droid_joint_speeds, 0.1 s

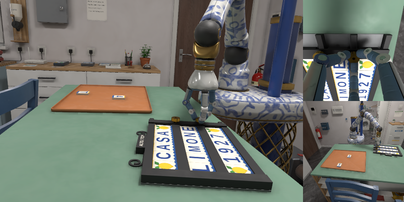R joints -53 37 1 93 0 50 -87, 354 407 40, -1 0 -100, -78 62 1, 17, tips 0 -15 145, 15 7 145, -14 10 146. Torso joints 545. Base. Camera 593 1081 259, -12 -96 -24, -99 12 4

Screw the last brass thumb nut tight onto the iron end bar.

[-0.30, 0.01, -0.44, 0.01, 0.35, -0.01, 1.86, 0.89, 0.000, 0.000, 0.000, -0.009, -0.002, -0.011, 0.000, 0.000, 0.000, 0.000, 0.000, 0.000, 0.00]
